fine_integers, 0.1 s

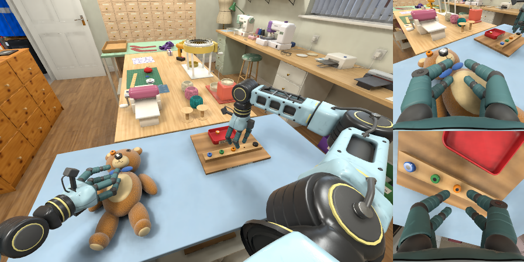R 354 -530 88, -4 -1 -100, 0 -100 1, 28, tips 19 -22 131, 19 22 132, -19 22 131, -19 -22 131. L 522 -86 118, 39 -85 -34, -91 -42 0, 19, tips 19 18 131, 19 -18 131, -19 -18 131, -19 19 131. Base. Head -44 39. Camera 114 -61 554, 55 -54 -64, -70 -72 0
35355,-52990,8822,31343,-72,-691,2839,1865,-2249,13142,1857,2210,13159,-1857,2179,13118,-1857,-2173,13119,52237,-8621,11822,18203,-11706,12746,1945,1857,1791,13085,1857,-1774,13095,-1857,-1774,13095,-1857,1869,13148,0,0,0,-7711,6887

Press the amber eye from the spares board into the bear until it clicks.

34283,-52592,7447,31406,265,-788,2806,1866,-2251,13098,1857,2175,13151,-1857,2173,13123,-1857,-2167,13124,52240,-8642,11824,18210,-11703,12746,1990,1857,1760,13086,1857,-1839,13136,-1857,-1839,13136,-1857,1866,13137,-6,8,-1,-7705,6887
